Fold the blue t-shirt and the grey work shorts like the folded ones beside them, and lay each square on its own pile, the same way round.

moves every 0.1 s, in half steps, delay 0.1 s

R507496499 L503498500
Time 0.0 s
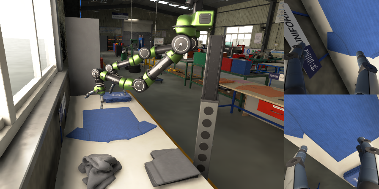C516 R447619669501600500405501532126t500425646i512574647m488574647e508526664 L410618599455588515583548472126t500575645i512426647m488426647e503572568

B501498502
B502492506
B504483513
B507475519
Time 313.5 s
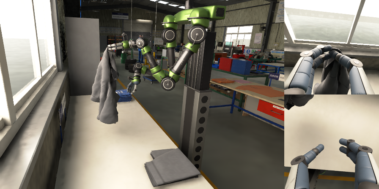C516 R477614660460591488450489586039t500471645i512528647m488528647e574581687 L443514600405517472472500596000t500503640i512492645m488494644e551573589

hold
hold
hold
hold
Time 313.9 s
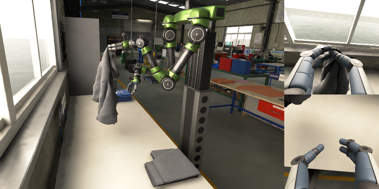C516 R477614660460591488450489586039t500471645i512528647m488528647e574581687 L443514600405517472472500596000t500503640i512492645m488494644e551573589

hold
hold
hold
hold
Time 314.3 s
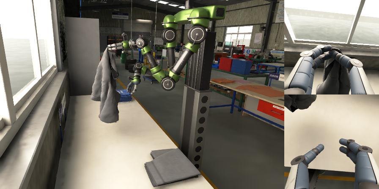C516 R477614660460591488450489586039t500471645i512528647m488528647e574581687 L443514600405517472472500596000t500503640i512492645m488494644e551573589

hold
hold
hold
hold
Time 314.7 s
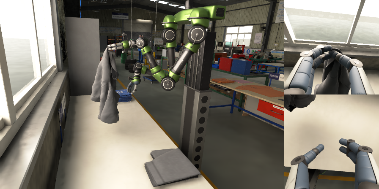C516 R477614660460591488450489586039t500471645i512528647m488528647e574581687 L443514600405517472472500596000t500503640i512492645m488494644e551573589

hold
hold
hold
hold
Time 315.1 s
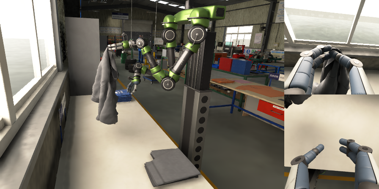C516 R477614660460591488450489586039t500471645i512528647m488528647e574581687 L443514600405517472472500596000t500503640i512492645m488494644e551573589

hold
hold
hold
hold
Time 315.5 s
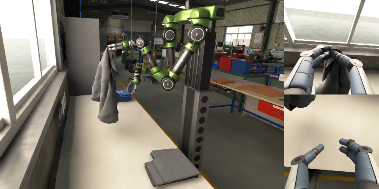C516 R477614660460591488450489586039t500471645i512528647m488528647e574581687 L443514600405517472472500596000t500503640i512492645m488494644e551573589

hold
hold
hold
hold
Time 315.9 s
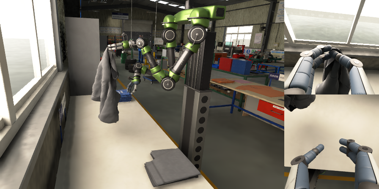C516 R477614660460591488450489586039t500471645i512528647m488528647e574581687 L443514600405517472472500596000t500503640i512492645m488494644e551573589

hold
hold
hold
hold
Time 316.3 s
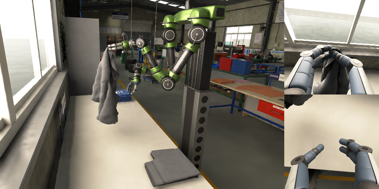C516 R477614660460591488450489586039t500471645i512528647m488528647e574581687 L443514600405517472472500596000t500503640i512492645m488494644e551573589

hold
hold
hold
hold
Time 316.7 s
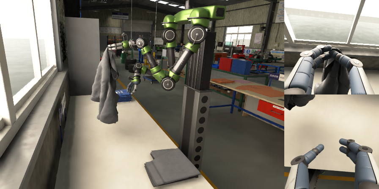C516 R477614660460591488450489586039t500471645i512528647m488528647e574581687 L443514600405517472472500596000t500503640i512492645m488494644e551573589

R499502498495498504500t500491500i500508500m500508500
R496506498492494506500t500489500i500510500m500510500
R492512496488492510500t500491500m500509500
R488516495486490514500
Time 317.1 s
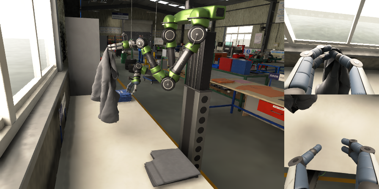C516 R476614660458589484448491585057t500462645i512536647m488536647e575581687 L443514600405517472472500596000t500503640i512492645m488494644e551573589

R485520494483488517500
R482522494480484519500
R479524494477484522500
R478526492474482522500
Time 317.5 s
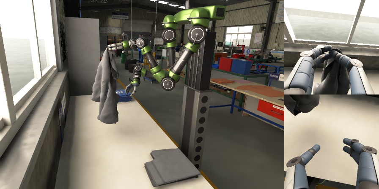C516 R473617659452584473444494582060t500461645i512537647m488538647e576581686 L443514600405517472472500596000t500503640i512492645m488494644e551573589

R477526491474482522500
R474528490473480524500
R474528490473480524500
R475530489473480524500
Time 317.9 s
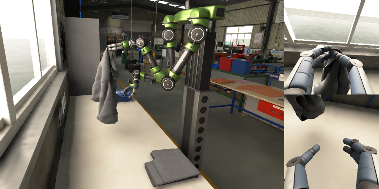C516 R468622657446570454435499576060t500461645i512537647m488538647e573581684 L443514600405517472472500596000t500503640i512492645m488494644e551573589

R477528491473482524500
R477528491474482522500
R478526492475482520500
R478524492475484520500
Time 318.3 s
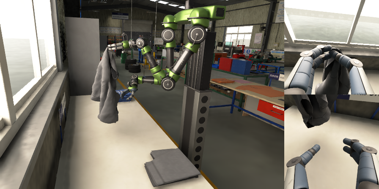C516 R464626655443557441428500569060t500461645i512537647m488538647e568582684 L443514600405517472472500596000t500503640i512492645m488494644e551573589

R479524494480484519500
R481522492481486518500
R485518494484488516500
R488514495486490511500
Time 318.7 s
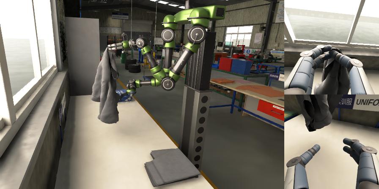C516 R460630654444544430422500563060t500461645i512537647m488538647e561582686 L442514600405517472472500596000t500503640i512492645m488494644e551573589

R493508495491494508500
hold
hold
hold
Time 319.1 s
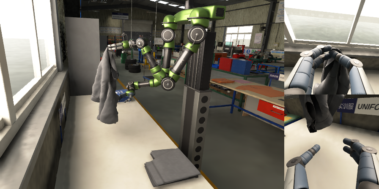C516 R459631653444538426420500560060t500461645i512537647m488538647e556582687 L442514600405517472472500596000t500503640i512492645m488494644e551573589

hold
hold
hold
hold
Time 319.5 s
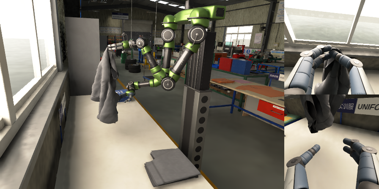C516 R459631653444537426420500560060t500461645i512537647m488538647e556582687 L443514600405517472472500596000t500503640i512492645m488494644e551573589

hold
hold
hold
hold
